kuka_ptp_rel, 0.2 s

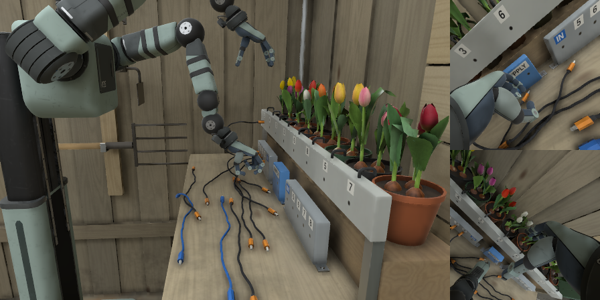R joints 131 -12 73 60 76 -13 -17, 549 81 1210, 0 0 -100, 100 0 0, 81, tips 13 -10 103, 18 89 104, 3 90 105, -11 90 102. L joints 110 -10 21 99 15 33 19, 534 19 869, 9 -25 -97, -100 -3 -9, 14, tips 14 -20 91, 14 -58 92, 5 -36 63, -9 -34 55. Torso joints 798. Base. Camera 405 -891 1198, 5 96 -26, 100 -6 -1

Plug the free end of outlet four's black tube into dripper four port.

R: PTP_REL {A1 -0.05, A2 0.01, A3 0.00, A4 0.05, A5 -0.02, A6 0.06, A7 0.05}
L: PTP_REL {A1 -4.53, A2 -0.72, A3 8.13, A4 -4.57, A5 12.32, A6 0.96, A7 8.72}
L: GRIP(14.3)
